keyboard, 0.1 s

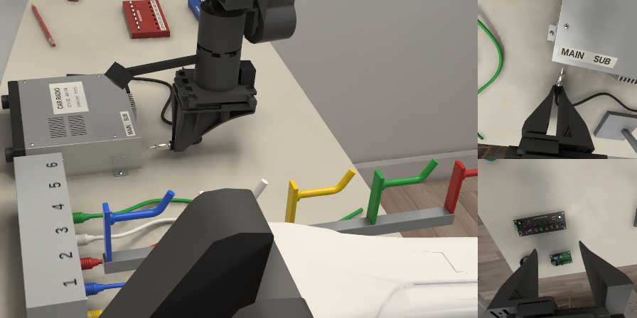R 174 498 259, -5 100 0, -27 -1 96, 75. L -48 590 897, -5 100 -1, -27 0 96, 12. Camera 1415, 3 56 82, 100 -6 0

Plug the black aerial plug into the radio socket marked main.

L> a3 s1 x10
